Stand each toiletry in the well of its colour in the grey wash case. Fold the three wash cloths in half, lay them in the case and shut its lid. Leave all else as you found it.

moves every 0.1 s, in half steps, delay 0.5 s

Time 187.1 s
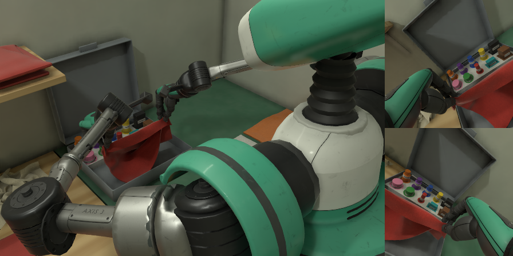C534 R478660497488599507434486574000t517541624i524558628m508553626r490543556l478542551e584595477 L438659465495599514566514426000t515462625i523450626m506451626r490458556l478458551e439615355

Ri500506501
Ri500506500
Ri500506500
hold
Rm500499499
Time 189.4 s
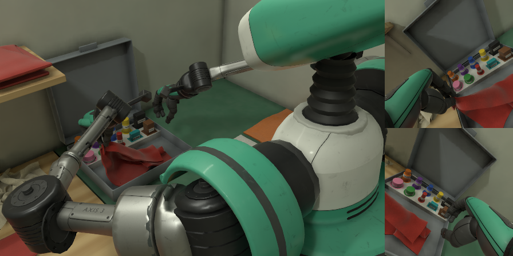C534 R478661497487599507434486574023t516530624i523569625m507567625r490541563l479540557e584596477 L437658466495599514566514426000t515462625i523450626m506451626r490458556l478458551e440615356

R504510495 L487480518
R503510495 L490480517
R503508495 L491482515
R502506496 L493488510
L496494505
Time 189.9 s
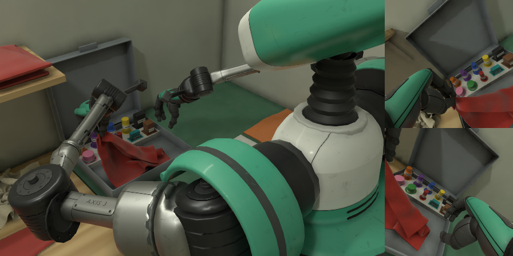C534 R479664496487599507434486574029t515525624i523569625m506569625r490541566l479539559e584597477 L434653471495599514565514426000t515462625i523450626m506451626r490458556l478458551e441613361

L499496502
hold
hold
hold
hold
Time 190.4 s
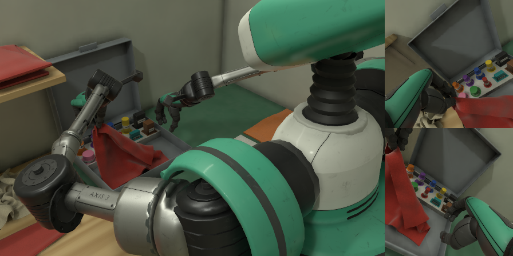C534 R480666495487599507434486574029t515525624i523569625m506569625r490540566l479539559e585598477 L432649475495599514565514426000t515462625i523450626m506451626r490458556l478458551e442611365

hold
L500496500
L502492501
L504484502
L504476502
L505468503
L505466503e499480506
L505470503
L503472504
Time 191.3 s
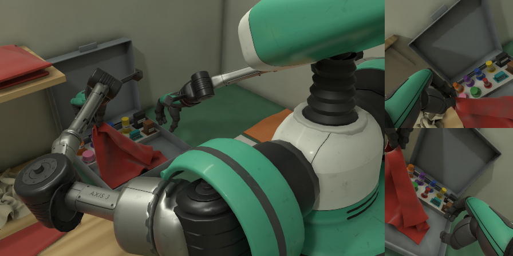C534 R480666495487599507434486574029t515525624i523569625m506569625r490540566l479539559e585598477 L432648476495599514566514426000t515462625i523450626m506451626r490458556l478458551e442611365

L504482502
L502486501
hold
hold
hold
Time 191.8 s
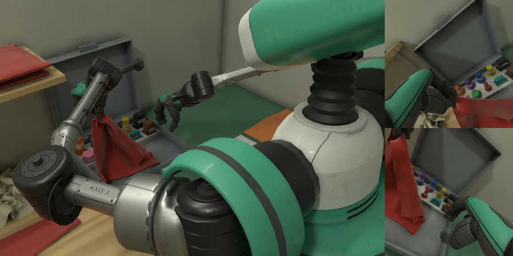C534 R480666495487599507434486574029t515525624i523569625m506569625r490540566l479539559e585598477 L433641476495599514566514426000t515462625i523450626m506451626r490458556l478458551e442607366

hold
hold
hold
R496502498498500504500t500496500i500504500m500504500
R492504498495500506500t500490500i500509500m500509500
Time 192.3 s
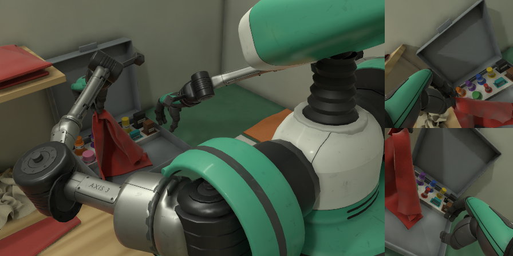C534 R480666495487599507434486574029t515525624i523569625m506569625r490540566l479539559e585598477 L433638477495599514566514426000t515462625i523450626m506451626r490458556l478458551e442606367

R482508496489498508500t500486500i500513500m500513500
R472512494485498513500i500510500
R464514492483496518500
R460516490480496519500
R458518491480496519500
R460522492480498519500
R460524490483498517500
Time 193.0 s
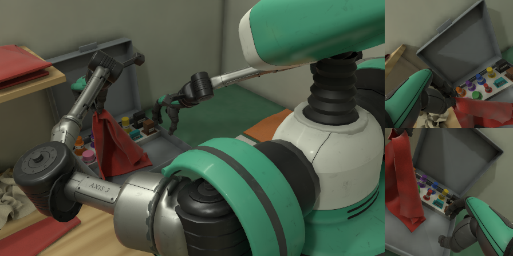C534 R477668494483599502434487574051t515514624i524580625m506580625r490540566l479539559e584599477 L433638477495599514565514426000t515462625i523450626m506451626r490458556l478458551e442606367

R463528489487498514500
R465532486
R469534486496500505500
R474534485
R479530488
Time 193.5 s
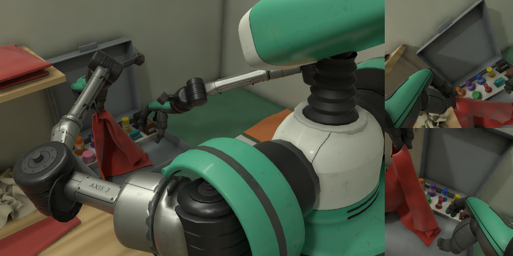C534 R466673491467593484434489574057t515510624i524583625m506583625r490540566l479540559e580605475 L433638477495599514566514426000t515462625i523450626m506451626r490458556l478458551e442606367

R485520491
R491510496
R496504498
hold
hold
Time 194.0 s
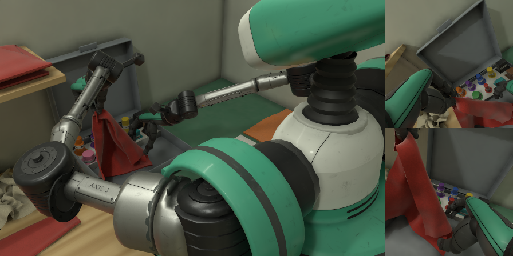C534 R457681488463590478433490574057t515510624i524583625m506583625r490540566l479539559e572611472 L433638477495599514566514426000t515462625i523450626m506451626r490458556l478458551e442606367

hold
R500500500t500507500i500495500m500495500
R500502500
R498504499i500495500m500495500
R497504496t500504500i500495500m500495500
R499504497t500504500i500495500m500495500
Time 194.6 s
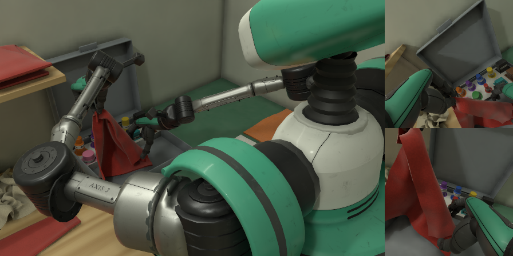C534 R455683487463590479433490574057t515510624i524583625m506583625r490540566l479540559e569614471 L433638477495599514565514426000t515462625i523450626m506451626r490458556l478458551e442606367

R500502500i500495500m500495500
Rt500504500i500495500m500495500
Rt500504500i500495500m500495500
Rt500504500i500495500m500495500
Rt500504500i500495500m500495500
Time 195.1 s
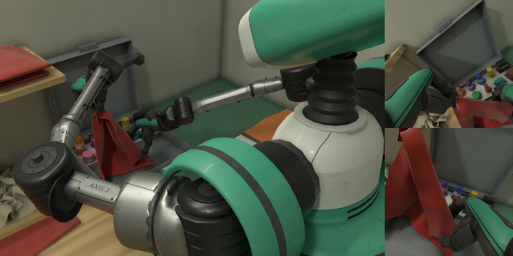C534 R455684487463590479433490574043t515518624i524576625m506576625r490540566l479540559e569614471 L433638477495599514566514426000t515462625i523450626m506451626r490458556l478458551e442606367

Rt500504500i500495500m500495500
Rt500504500i500495500m500495500
Rt500504500i500495500m500495500
Rt500504500i500495500m500495500
Rt500505500i500494500m500495500
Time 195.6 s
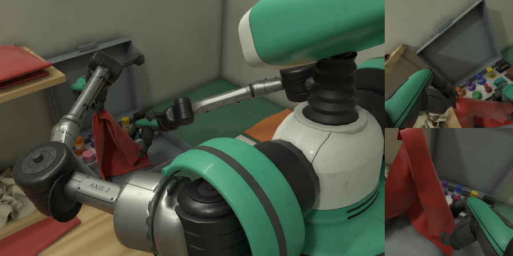C534 R455684487463590479433490574029t515524624i523568625m506568625r490540566l479539559e569614471 L433638477495599514566514426000t515462625i523450626m506451626r490458556l478458551e442606367

Rt500505500i500494500m500495500
Rt499505500i500494500m500495500
Rt499505500i500494500m500495500
Rt500505500i500494500m500495500
Rt500506500i500493499m500495500
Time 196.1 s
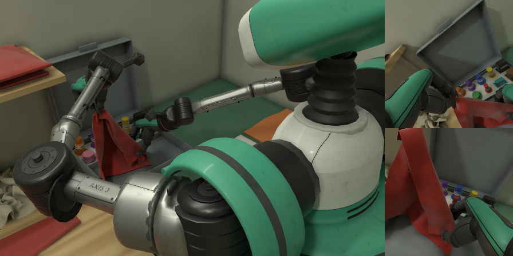C534 R455684487463590479433490574016t515529624i524560626m506560625r490540566l479540559e569614471 L433638477495599514566514426000t515462625i523450626m506451626r490458556l478458551e442606367

Rt500508499i500494498m500494499
Rt500504499m500493499
Rt500513496i498495498m500494497
Rt502527491i496490496m499488494r500500498l500500498
Rt504539483i494485493m498484490r500500497
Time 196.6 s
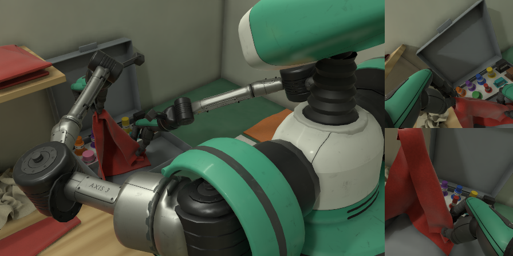C534 R455684487463590479433490574004t515534625i524552626m506554626r490540566l479540559e569614471 L433638477495599514566514426000t515462625i523450626m506451626r490458556l478458551e442606367

Rt505541481i494483492m498482489r500500497l501500497
Rr500500497
Rt504540481r500500497l501501498
Rr500500497l500500498
R500498500r500500497l500500498
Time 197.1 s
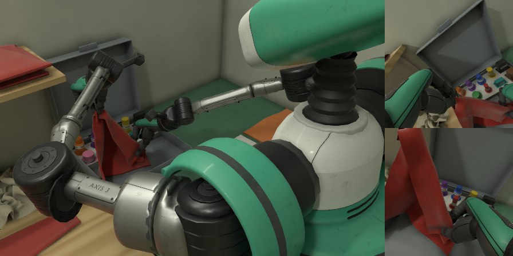C534 R455684487463590479433490574002t515533626i524548625m507552627r490540565l478540558e569614471 L433638477495599514565514426000t515462625i523450626m506451626r490458556l478458551e442606367

R504494502503500499500l500500498 L501498498
R511488505r500501497l500501498 L504498495
R520480509504500497500l500501498 L506496492
R525472512505502494500 L507496490501500498500
R530464516506502492500r499501499l500501499 L509496486
R532460517506500492500l500501499 L508498484499500497500
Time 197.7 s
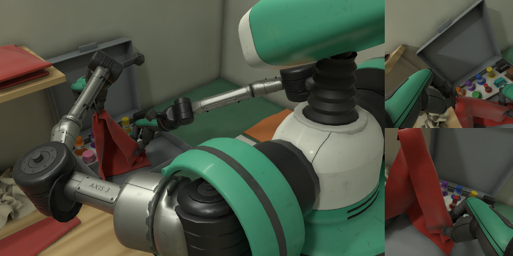C534 R455684487463590479433490574001t516535626i524549625m506552627r490540560l479540554e569614471 L433638477495599514565514426000t515462625i523450626m506451626r490458556l478458551e442606367

R534460516506500492500r500501499 L509496485499500497500
R533460513508500493500r500502499 L509496486499500497500
R533458513509500491500 L509496485499500497500
R530454512507500490500e520462509 L509496485499500497500
R528452511507502490500e521460508 L509496485499500497500
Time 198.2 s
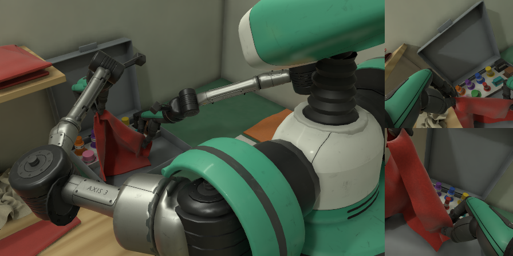C534 R461678490466593483434489574001t516535626i524549625m506552627r490541557l478541551e573610473 L435638474496599515566514426000t515462625i523450626m506451626r490458556l478458551e441606365

R527452508509502491500 L509496486499500497500
R526452506509500491500 L509496486
R524450505508500488500 L509496485499500497500
R521448503508502488500 L509496485
R520448500507502490500 L508496484501500498500
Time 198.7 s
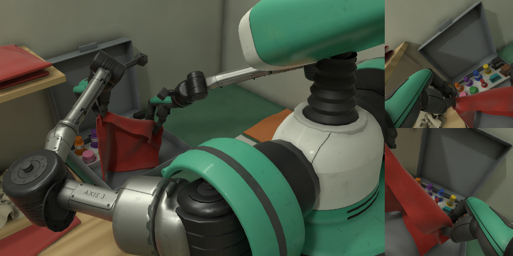C534 R470667494474596490433489574001t516535626i524549625m506552627r490543556l478542551e581602476 L437637470498599514566512426000t515462625i523450626m506451626r490458556l478458551e440607362

R519448498507500490500 L509496485502502496500
R516450499507500490500 L509494486e494492489
R512452497504500491500 L508496488499500497500
R510462498503500493500 L505496489
R507474499503500495500 L503498493
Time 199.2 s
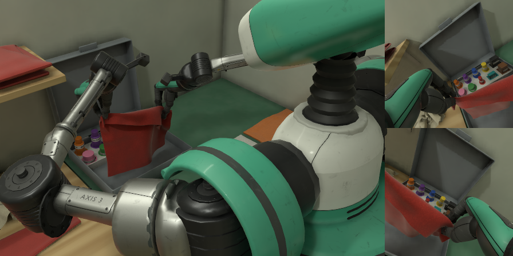C534 R476654496482598498434490574001t515535626i524549625m506552627r490543556l478542551e585594477 L440636467500599514566510426000t515462625i523450626m506451626r490458556l478458551e439607359

R504484500502500496500 L502498496
R503492499
L501500498
hold
hold
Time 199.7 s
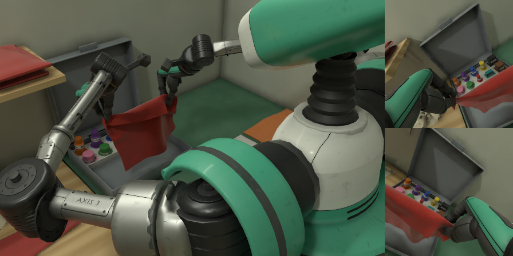C534 R480643495489599503433491574001t516535626i524549625m506552627r490543556l478542551e587588477 L442635463502599514566509425000t515462625i523450626m506451626r490458556l478458551e437606356

hold
hold
hold
hold
hold
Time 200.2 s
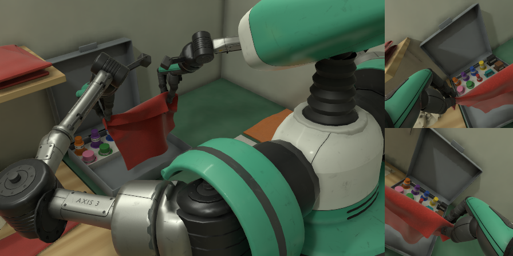C534 R480642495491600503433492574001t516535626i524549625m506552627r490543556l478542551e587586477 L442635463502599514566509425000t515462625i523450626m506451626r490458556l478458551e437606356

hold
hold
hold
hold
hold
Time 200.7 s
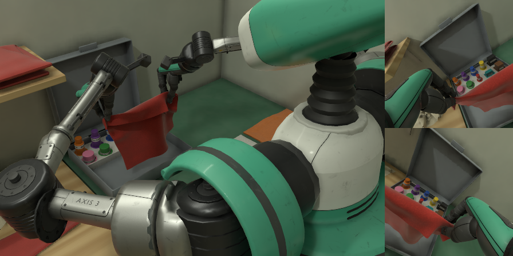C534 R480642495491600503433492574001t516535626i524549625m506552627r490543556l478542551e587586477 L442635463502599514566509425000t515462625i523450626m506451626r490458556l478458551e437606356

hold
hold
hold
hold
hold
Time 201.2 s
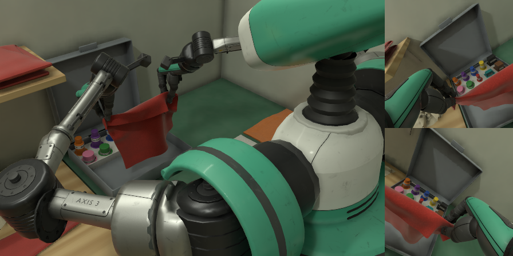C534 R480642495491600503433492574001t516535626i524549625m506552627r490543556l478542551e587586477 L442635463502599514566509425000t515462625i523450626m506451626r490458556l478458551e437606356

hold
hold
hold
hold
hold
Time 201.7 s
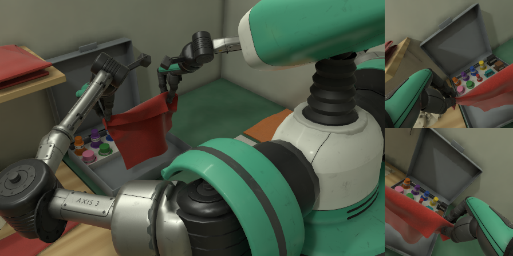C534 R480642495491600503433492574001t516535626i524549625m506552627r490543556l478542551e587586477 L442635463502599514566509425000t515462625i523450626m506451626r490458556l478458551e437606356

R502502501 L501500498
R503506499 L501502498
R504514500499500502500 L502504496
R507520499498500504500 L503508495497500501500
R511528501496500505500 L505510494496500503500
R511530501496500505500 L505510494
R511532501496500505500 L505510494498500504500
R511532501496500505500 L503510493496498503500
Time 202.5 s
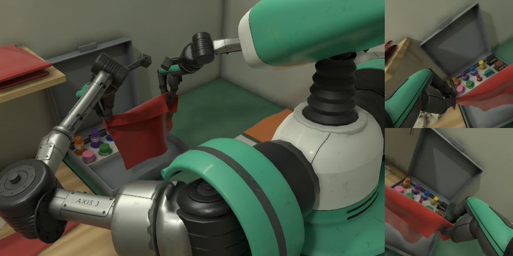C534 R481643495490600503433491574001t516535626i524549625m506552627r490543556l478542551e587587477 L442636463502599514566509425000t515462625i523450626m506451626r490458556l478458551e437606356

R511528501 L503510493496498503500
R511526501498500504500 L503510493
R508518502 L501508494499500502500
R507512503497500501500 L498504495499500502500
hold
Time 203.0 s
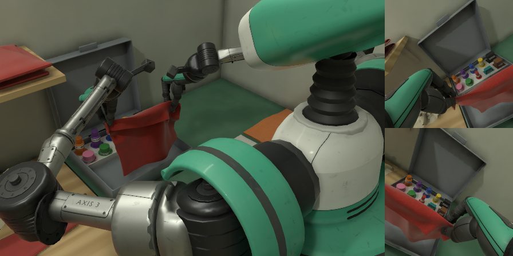C534 R483650495487599499433491574001t516535626i524549625m506552627r490543556l478542551e590590477 L443638462500599512566509425000t515462625i523450626m506451626r490458556l478458551e437607355

hold
R504502502
hold
hold
hold
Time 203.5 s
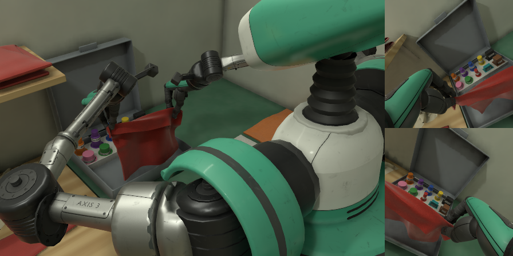C534 R484655495484599497433492574001t516535626i524549625m506552627r490543556l478542551e592593477 L444640461499599511566509425000t515462625i523449626m506451626r490458556l478458551e437608355

hold
hold
R500500500 L494498495496500503500
R497500496499500502500 L488500492496500505500
R489502490498500504500 L479504488491498509500
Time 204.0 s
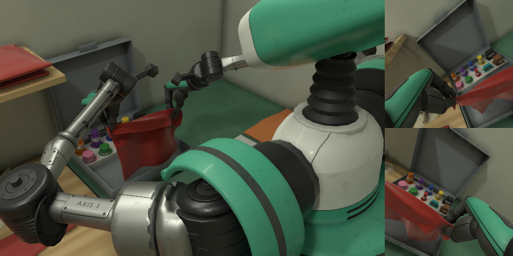C534 R484655495484599497433492574001t516535626i524549625m506552627r490543556l478542551e592593477 L444641461499599511566509425000t515462625i523449626m506451626r490458556l478458551e437608355

R484506486496500503500 L474512485490498511500
R480514491 L472522494494498508500
R480524500499500502500e480504500 L472534507
R480530510 L472536518501500503500
R483532518501500503500 L474536523
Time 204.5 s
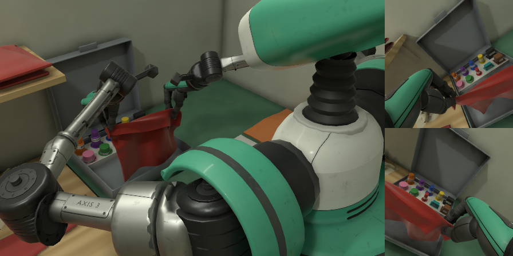C534 R483655494484599497433491574001t516535626i524549625m506552627r490543556l478542551e592593477 L443641460497600509566509425000t515462625i523449626m506451626r490458556l478458551e437608355

R484530521503500504500 L476532524503500504500
R483530523 L476532524504500502500
R483528523504500502500 L474534523505500503500
R483530523504502502500 L473534525e508508515
R480528524505502503500 L473534525504500502500e508506515
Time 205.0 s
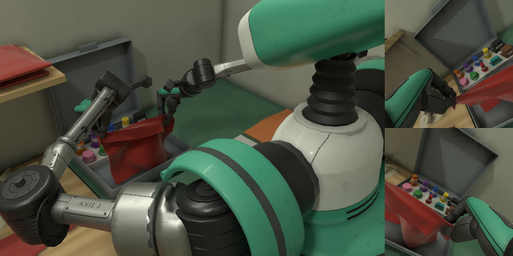C534 R477660493482598495433491574001t516535626i524549625m506552627r490543556l478542551e587595477 L437648461492600506566509425000t515462625i523450626m506451626r490458556l478458551e438609356

R482528525505500503500 L475530526505500503500
R482528525 L475532526505500503500
R481526526504500502500 L472530527505500503500
R480524528505500503500 L471530528
R478520527505500503500 L469528528504500502500
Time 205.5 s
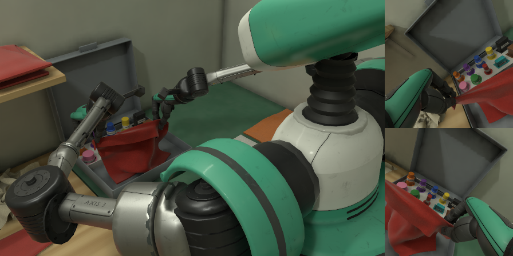C534 R472668498480598498434488574001t516535626i524549625m506552627r490543556l478542551e581599476 L431657468491599508565512425000t515462625i523450626m506451626r490458556l478458551e440613359

R478518527505502503500 L469524528506500501500
R477516529 L469522529506500501500
R478512527504500502500 L472520527505500503500
R482510525504500502500 L474518523504500502500
R487506518 L482512516504500502500
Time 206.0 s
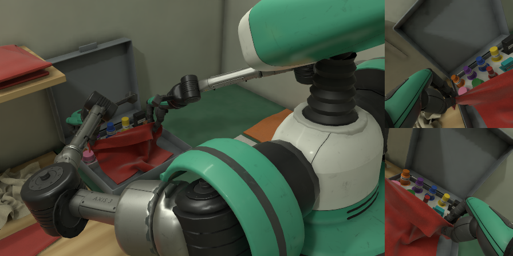C534 R467674505479598501434485573001t516535626i524549625m506552627r490543556l478542551e574603475 L424665476490599512565515426000t515462625i523450626m506451626r490458556l478458551e443615365

R494502513 L487506509
R497498507502500501500 L492502503
R500498504
hold
hold
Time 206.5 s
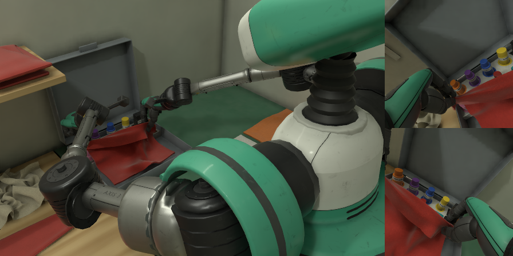C534 R461678511478597504434482573001t516535626i524549625m506552627r490543556l478542551e566607472 L418670483491598516565518426000t515462625i523450626m506451626r490458556l478458551e448617372

hold
Rt503535484i494485493m499485490r500500501l500500501 Lt504468485i496515493m499514491r500500501
Rt501518492i499500499m500497495r500498503 Lt502485493i499502498m500500496r500500503l500501501
Rt499497498i499513500m501512499r500499505l501498504 Lt500506499i500487500m501484500r500502508l501502506
Rt498488499i498516499m501516500r500498505l501497507 Lt500514500i501483500m501484500l500502505
Rt498485500i499517500m500517501r500499504 Lt499517501i499483499m500483500r500501503l500501503
Rt499490500i499510499m500509500r500500502 Lt500511501i500491500m500491500r500500502l500500502
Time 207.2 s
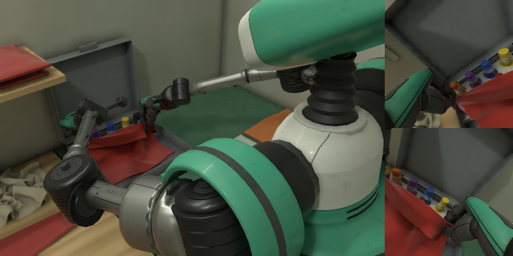C534 R460678512477597504434481573001t516535626i525549625m506552627r490543556l478542551e564607471 L417671484490598517565519426000t515462625i523450626m506451626r490458556l478458551e449618373

Rt500497500i499503500m500502500r500500502l500500502 Lt500503500i499498500m500497500r500500502
Rr500500502 Li500501500
Rr500500502 Lr500500502l500500502
Rr500500502
hold
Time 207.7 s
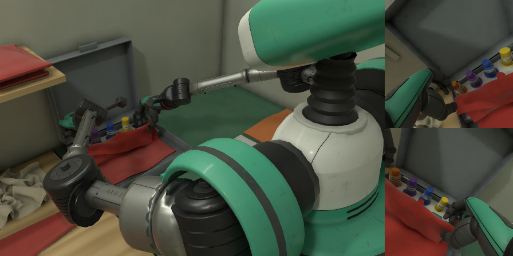C534 R460678513477597505434481573028t515525624i524568626m506569625r490541562l479539558e565607471 L417671483490598517565519426028t515475624i524431625m506432625r490459563l478461556e449618373

Ll501500501
hold
R501496498 L503496499
R501492498 L504492497
R504488495 L510488493
R511482490501500498500 L519488487499500497500
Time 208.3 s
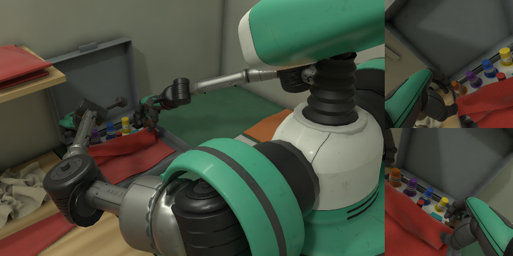C534 R460678513477597505434481573030t515524624i524569625m506569625r490541566l478539559e565607471 L417671484490598517565519426030t515476624i524431625m506431625r490460566l479461560e449618373

R518482484500498496500 L534494480498502495500e484496477
R525490479499498493500 L542502476496502494500
R530500474498498490500 L546510473494504493500
R531504472496498489500 L548516474493504492500
R530510474496496489500 L543520474494504493500
R529518476496496489500 L540528477494504493500
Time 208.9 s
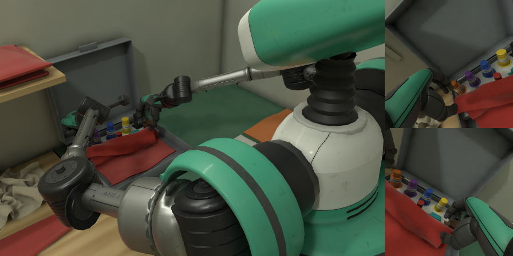C534 R462675511478597505434481573030t515524624i524569625m506569625r490541566l478539559e567606472 L420669482491598516565518426030t515476624i524431625m506431625r490460566l479461560e448617371

R524524478496496489500 L533538478494504495500
R519530483497496492500 L528544482494504495500
R518534486497496492500 L524546482494504495500
R514532489 L520540485495504496500e502508496
R511522492498498495500 L515530487497502496500
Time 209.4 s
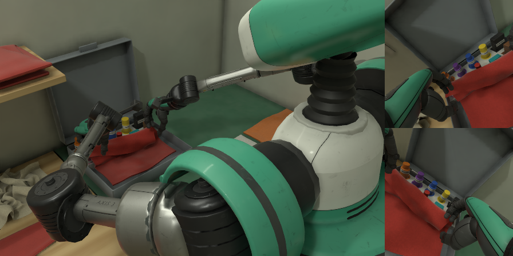C534 R470677505486599502431489572030t515524624i524569625m506569625r490541566l478539559e573603474 L431672475497599512563512424030t515476624i524431625m506431625r490460566l479461560e445619365

R508516493 L510520493
L504512495498500499500
R501504498
hold
hold
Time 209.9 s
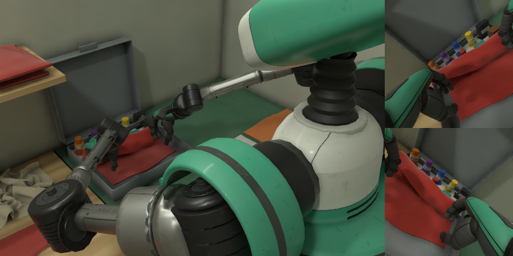C534 R474684501492600500429495570030t515524624i524569625m506569625r490541566l478539559e574605474 L438683470501600507561505421030t515476624i524431625m506431625r490460566l479461560e445623363

hold
R502500501 L503500499
R503504504 L503504499
R504510506 L502512501
R505516509 L504518502
R505520509 L504522502
R505524509 L502522501
